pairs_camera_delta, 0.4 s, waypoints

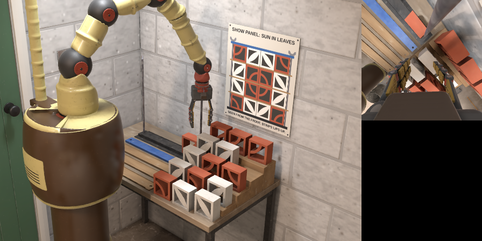R 93 7 2383, -1 91 42, 99 -4 11, 69. Base. Camera 1255, 1 -91 -41

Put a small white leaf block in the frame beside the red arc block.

position x=+32 y=+2 z=-14 rotation rx=-0.1 ry=-25.4 rz=-12.0 | base forward=+0 left=+0 turn_left=+0.0
